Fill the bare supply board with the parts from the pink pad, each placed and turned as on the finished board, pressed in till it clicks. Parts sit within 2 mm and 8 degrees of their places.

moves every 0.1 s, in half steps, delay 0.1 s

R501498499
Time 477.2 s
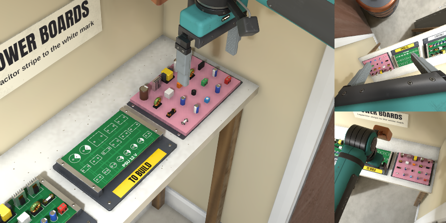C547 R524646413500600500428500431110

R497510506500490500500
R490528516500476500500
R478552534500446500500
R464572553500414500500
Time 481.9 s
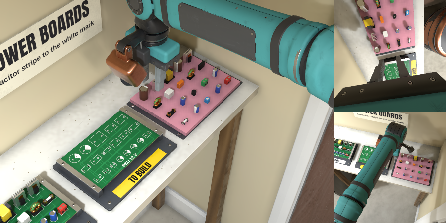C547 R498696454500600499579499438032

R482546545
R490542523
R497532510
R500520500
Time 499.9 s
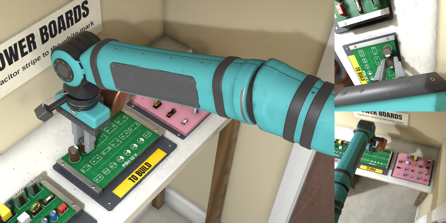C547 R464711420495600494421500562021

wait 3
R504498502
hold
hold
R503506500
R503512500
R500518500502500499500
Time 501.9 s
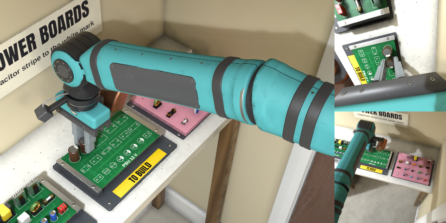C547 R464712420495600494421500562030

R503496500
hold
hold
R503484500
R504472502
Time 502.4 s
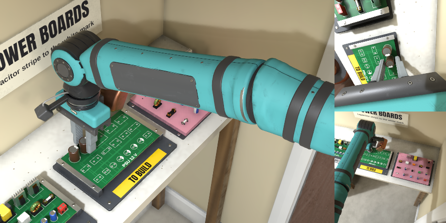C547 R464711420495600494421500562029

R513460513
R525458531
R545464561502500499500
R562472586503500498500
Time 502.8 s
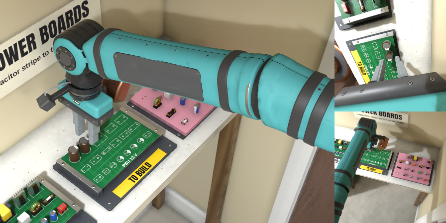C547 R466706423495600494421500562029

R576484603
R580494608503500498500
R582502608503500498500
R581506609505500496507
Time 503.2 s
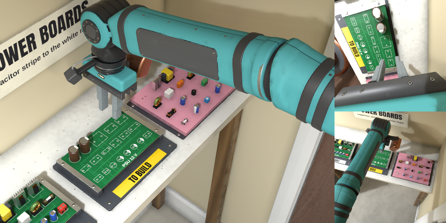C547 R478703440497600495421500562029

R581510610
R579512608505500496500
R580514608
R580514605506500498500
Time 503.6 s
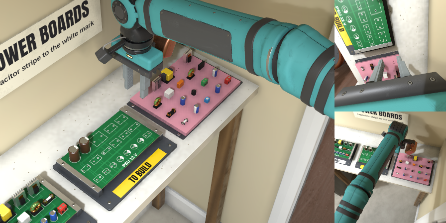C547 R491705459498600497421501562036

R577514602
R571514594505500496500
R556512575
R539510553
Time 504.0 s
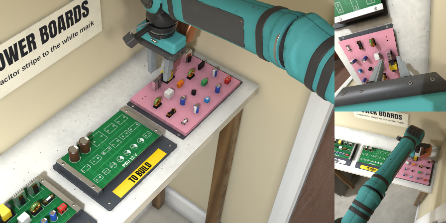C547 R504708476499600499421500562036

R521506527
hold
hold
hold
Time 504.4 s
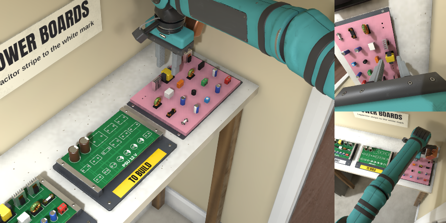C547 R508710481500600499421500562036

hold
hold
R500496497
R499496496
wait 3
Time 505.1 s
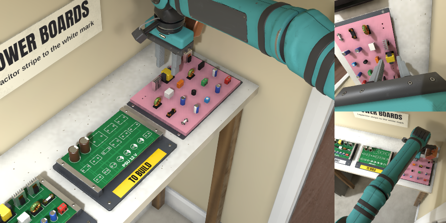C547 R508709481500600500421500562036

R499506498
R499514498
R499522498
R502526499
R502522499
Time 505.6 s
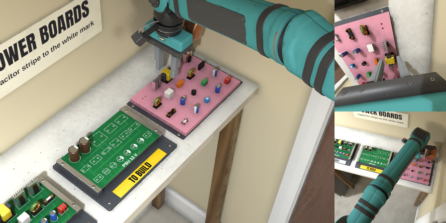C547 R507712481500600500421500562036

R502516499
hold
R500502497
hold
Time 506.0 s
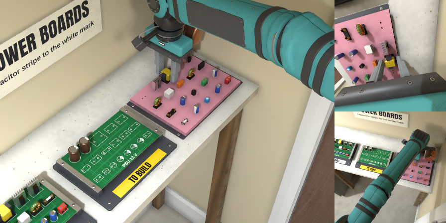C547 R507715481500600499421500562036

hold
hold
R502496499501500502465
hold
hold
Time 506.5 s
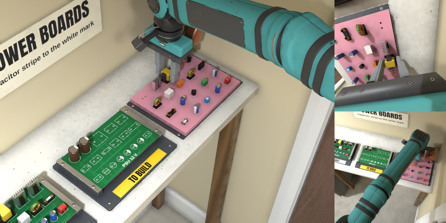C547 R507715481500600500421500562025

R500498497
hold
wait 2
R502478499
R499458496
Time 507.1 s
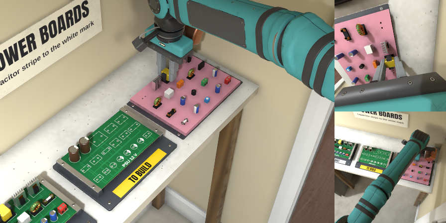C547 R507715481500600500421500562024

R490440485
R476434466
R455444436
R437456410
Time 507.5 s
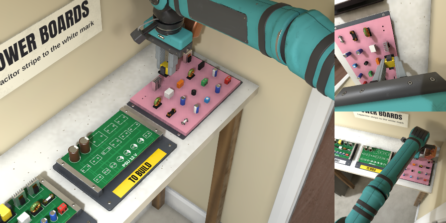C547 R506708479499600500421500562024

R425470391
R423482385
R423496385
R423504385
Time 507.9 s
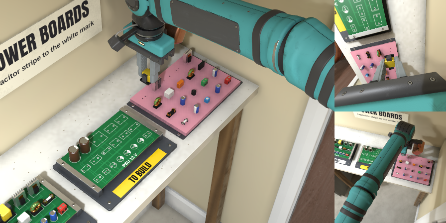C547 R495702463500600500421500562024

R423510385
R422516388
R426520393
R432522401
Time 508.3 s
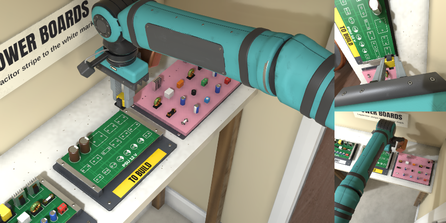C547 R481704444500600500421500562024

R447522420
R463522443
R481522469
R493522488
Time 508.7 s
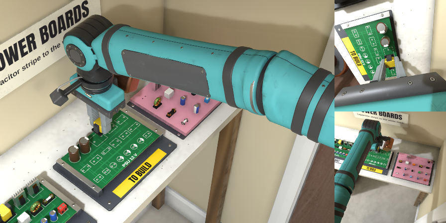C547 R471708429500600500421500562024

R500518497
R502514499
R502508499
hold
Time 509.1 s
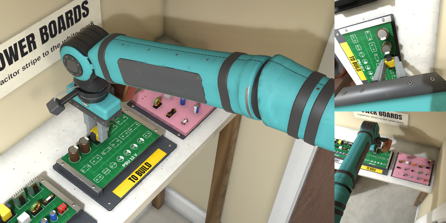C547 R470712428500600500421500562024

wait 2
R502508499
R502516499
R502524499
R502532499
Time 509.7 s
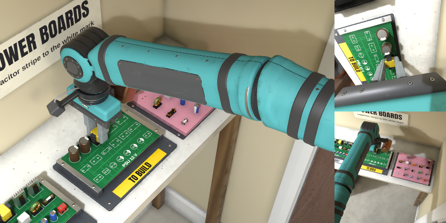C547 R470712427499600500421499562024

R500532497
R500530497
R500514497
R500498497
R500494497
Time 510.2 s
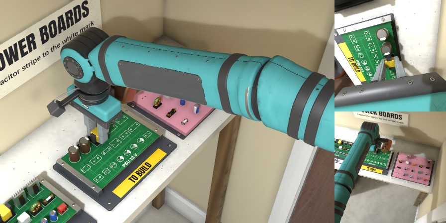C547 R470713428499600500421499562024

hold
hold
hold
R500494497499500498510
R500494497499500498508
